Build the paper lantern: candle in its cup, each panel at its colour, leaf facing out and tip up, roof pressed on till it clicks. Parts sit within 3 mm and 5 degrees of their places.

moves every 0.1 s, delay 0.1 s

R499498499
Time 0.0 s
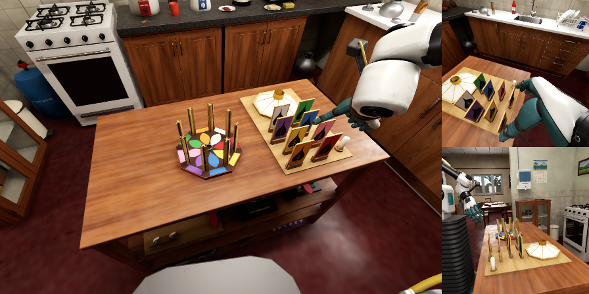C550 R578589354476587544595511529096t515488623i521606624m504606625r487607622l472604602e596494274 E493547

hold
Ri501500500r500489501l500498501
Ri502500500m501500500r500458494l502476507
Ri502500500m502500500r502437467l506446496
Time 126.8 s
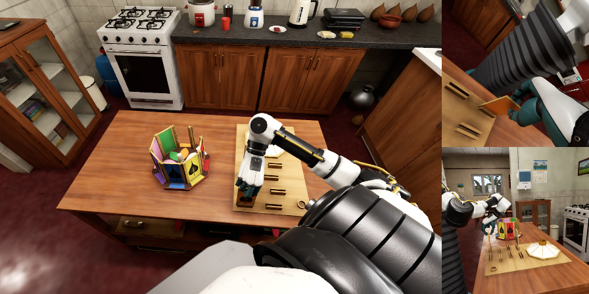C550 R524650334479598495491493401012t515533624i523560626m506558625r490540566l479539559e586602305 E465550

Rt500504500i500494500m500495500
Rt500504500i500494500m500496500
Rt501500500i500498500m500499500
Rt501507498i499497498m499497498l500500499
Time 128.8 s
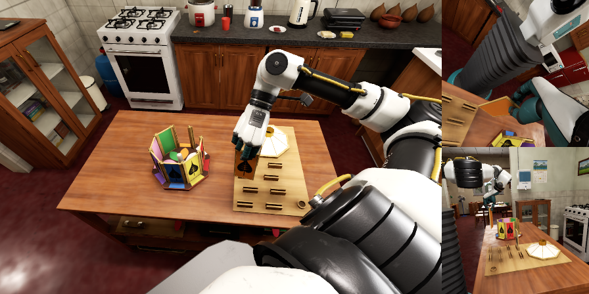C550 R518610342480598501469495405000t515538624i523553625m507553625r490542556l478541551e595567319 E465550

R480500522502519499500
R480499522502519499500
R480499522502519499500
R481499522501519500500
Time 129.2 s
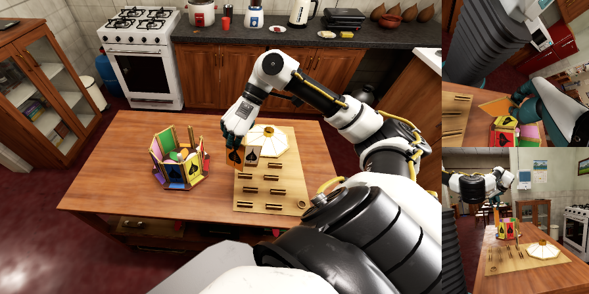C550 R510610352483598508444497417000t515538624i523553625m507553625r490542556l478542551e588581321 E465550

R482499522501519500500
R482499521501519499500
R482499521501519499500
R482499521501520499500
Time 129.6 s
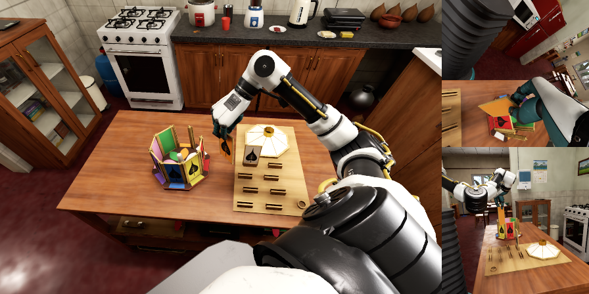C550 R503611362487598513423498437000t515538624i523553625m507553625r490542556l478542551e579591322 E465550

R482499520501520500500
R483498519501519500500
R483498519501519500500
R484499518501519499500
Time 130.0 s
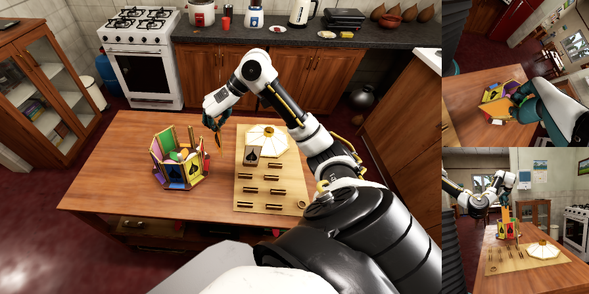C550 R496611371492598517408499462000t515538624i523553625m507553625r490542556l478542551e568600323 E465550

R484499518501519499500
R485498517501519500500
R485498516501519500500
R486498516501519500500
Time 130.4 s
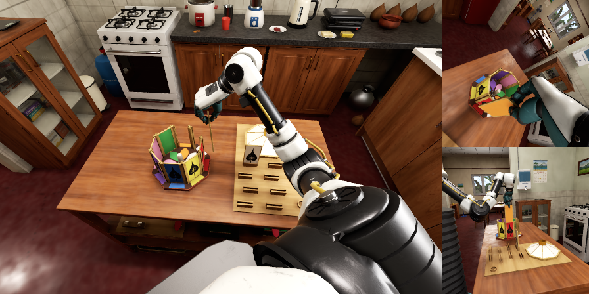C550 R490611379497598519401499489000t515538624i523553625m507553625r490542556l478542551e554607323 E465550

R486498515500519500500
R486498515500519500500
R487498514501519500500
R487498513501519500500i499493497
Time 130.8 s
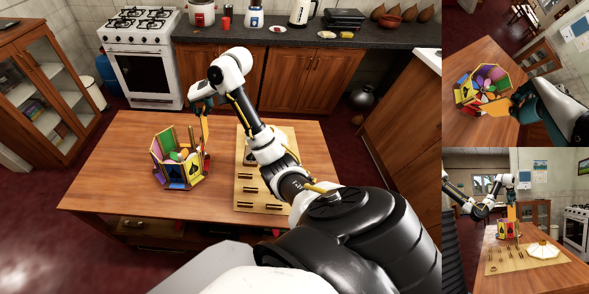C550 R484611387502598518402499518000t515538624i523553625m507553625r490542556l478542551e539611322 E465550

R487498512501519500500
R487498512501519500500
R487498512501519500500
R488498511500519500500
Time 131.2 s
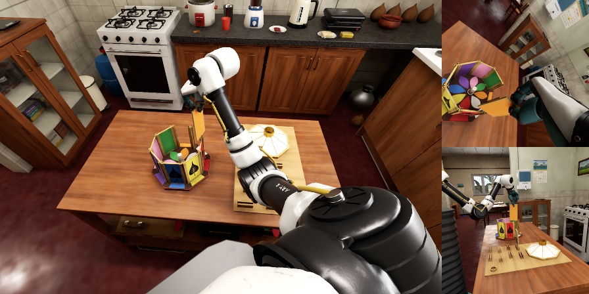C550 R479611393507598517411499545000t515538624i524552625m507553625r490542556l478542551e524612320 E465550

R488497510500519500500
R487497509501519500500
R487497508501519500500
R487498508501519500500
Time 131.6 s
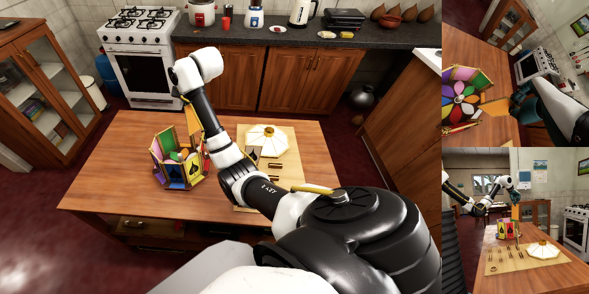C550 R474610398511598514427499568000t515538624i524552625m507553625r490542556l478542551e511610318 E465550

R488497507501519500500
R488497506502519499500
R488497506502519499500
R487498505502519500500i498494498m498491496
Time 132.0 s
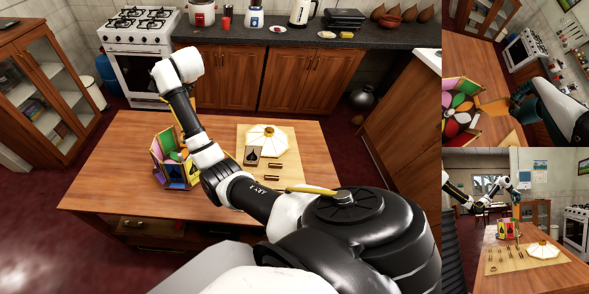C550 R470610402515598511449498586000t515538624i524552625m507553625r490542556l478542551e501607316 E465550

R488498504502519500500
R488497503502519499500
R488497503502519499500
R488497502503519500500
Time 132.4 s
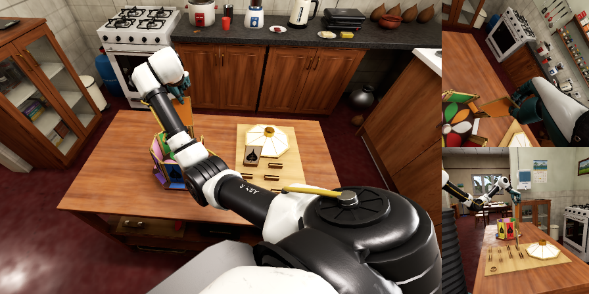C550 R465610404518598508476496597000t515538624i524553625m506552625r490542556l478542551e492602315 E465550

R490498501503517500500
R491498500502515499500
R493498500501510499500
R497498499501504500500
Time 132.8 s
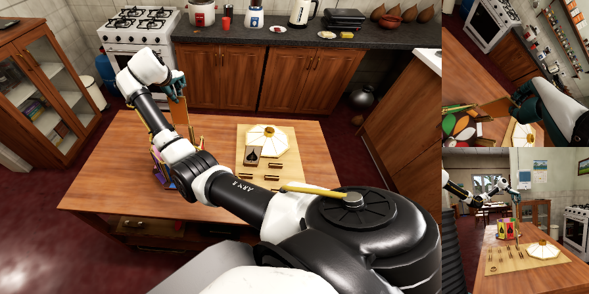C550 R460610406521598507502493600000t515538624i524553625m506552625r490542556l478542551e486596315 E465550

hold
hold
hold
hold
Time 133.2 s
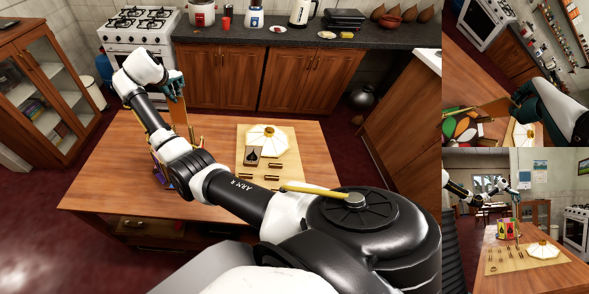C550 R460609406521598507505492600000t515538624i524553625m506552625r490542556l478542551e485595315 E465550

hold
R501498497
hold
hold
hold
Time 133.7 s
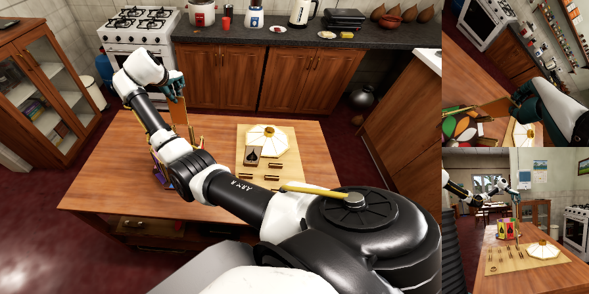C550 R460610405521598507505492600000t515538624i524553625m506552625r490542556l478542551e486596315 E465550

R499501498500498499500i498492497
R499504498501495498500
R499503498
R500501499
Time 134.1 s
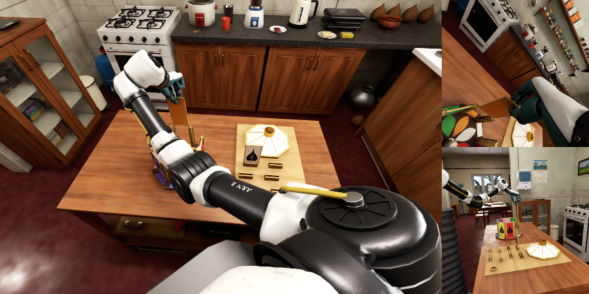C550 R460611405522597508501491600000t515538624i524553625m506552625r490542556l478542551e486597314 E465550

R500499499500499500500
hold
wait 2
R500499498
R500501498500501500500
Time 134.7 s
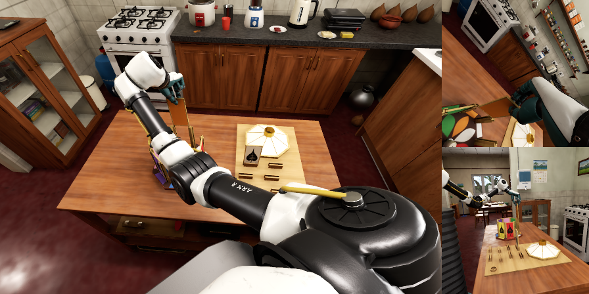C550 R460611405522597508500491600000t515538624i524553625m506552625r490542556l478542551e486597314 E465550

R500503499
R500503499
R500503499
R499502498500500501500
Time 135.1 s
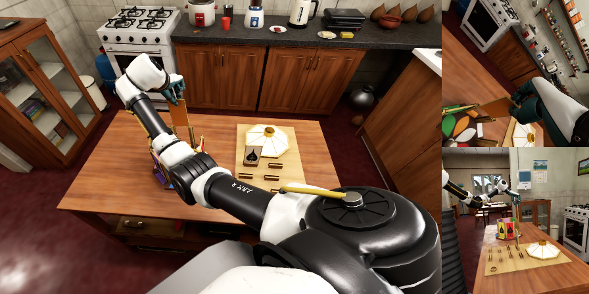C550 R460613405522597508501492600000t515538624i524553625m506552625r490542556l478542551e486598313 E465550

R499502498
R500502499
R500502499
hold
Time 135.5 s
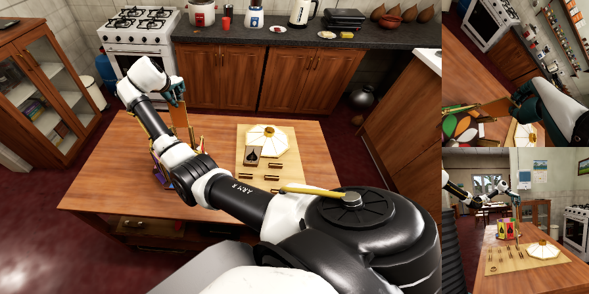C550 R460615406522597508501492600000t515537624i524553625m506552625r490542556l478542551e487599313 E465550

hold
hold
R500510498
R500523498
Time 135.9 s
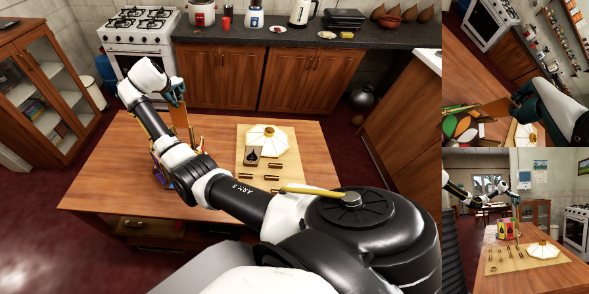C550 R460616406521597508501492600000t515537624i524553625m506552625r490542556l478542551e487599313 E465550

R500533498
R500537499
R500541499
R500540499t500516494
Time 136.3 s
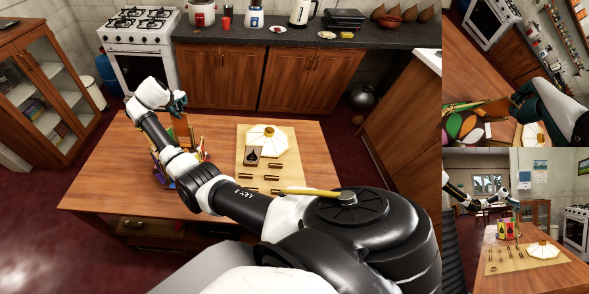C550 R460631406522597508501492600000t515537624i524553625m506552625r490542556l478542551e489603311 E465550

R500535498
R500530498
R499521498
R499513498
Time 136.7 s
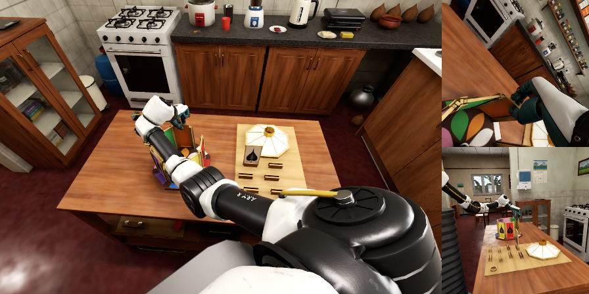C550 R460646406522597508501492600000t515538624i524553625m506552625r490542556l478542551e491606309 E465550

R500504498
R500500498
hold
hold
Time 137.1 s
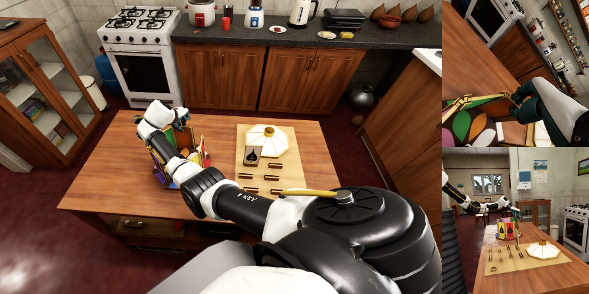C550 R460648406521597508501491600000t515538624i524553625m506552625r490542556l478542551e492607309 E465550

Rt500508498i499496499m500496498
R500499498t500501500i500500501m500499500
Rt500498500i500502500m500502500
R500497498t500496500i500504499m500504500
R500492498t500489500i500512499m500513500r500499502l500499501
R500484498i500515499m500513499r501497503l501498505
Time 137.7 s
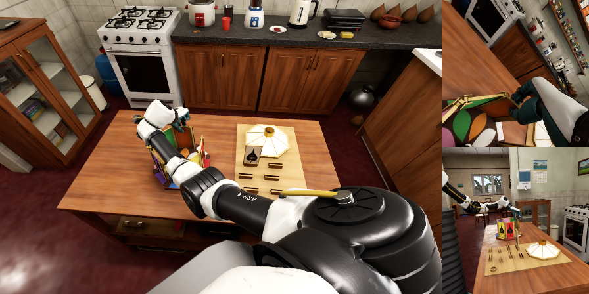C550 R460648406522597508501492600005t515535624i524555626m506555626r490542556l478542551e492606309 E465550

R501476498t500495500i500509500m500509500r500498506l500499504
R504472497500500499500i500502500m500502500r500499504l501498504
R512474496499501497500r500500503l501499504
R522478493499501495500r500500502l501499504
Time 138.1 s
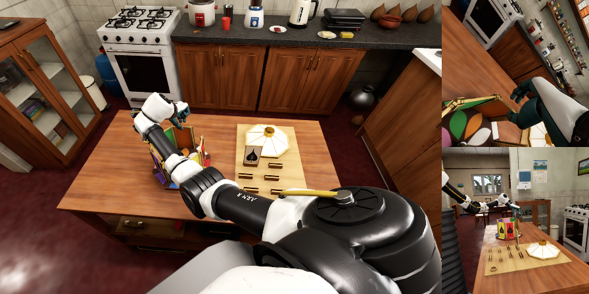C550 R461640405522597508501492600025t515527624i524567625m506567625r490540561l478540555e491606309 E465550

R534487490500502492500r500500502
R543494487500502490500r500500502
R547499485499502489500r500500502
R548500484499503489500r500500502
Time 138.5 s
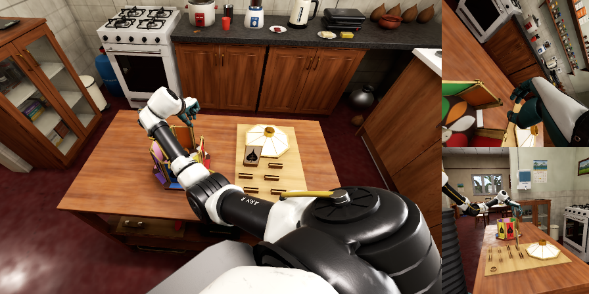C550 R474635402532595507502492600023t515527624i524566625m506566625r490540564l479539559e496611307 E465550

R548500484499503489500
R548500484499503489500
R548499484500502489500
R547499483500502489500
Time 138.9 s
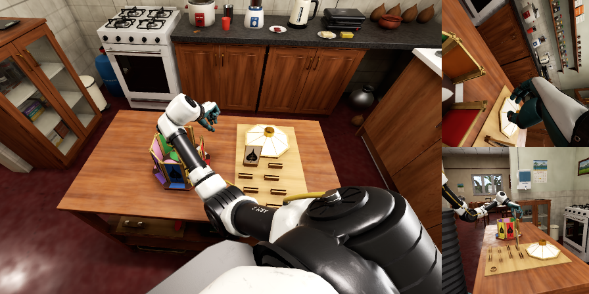C550 R496635395547588504505493600023t515527624i524566625m506566625r490540566l479539559e506620302 E465550

R548499482499503489500
R548499482499503489500
R547498483499502490500
R545498483499502490500
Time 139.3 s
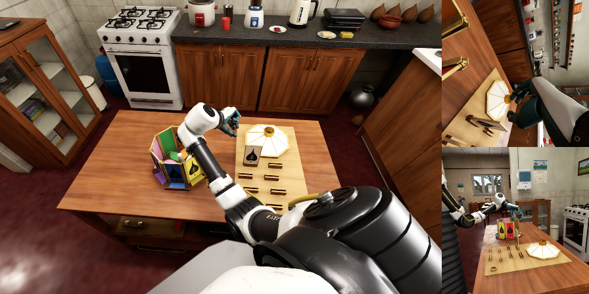C550 R517635388560580501507493600023t515527624i524566625m506566625r490540566l479539559e520626298 E465550

R540498484499502490500
R531498486500502492500
R517498492500501496500
R505498497
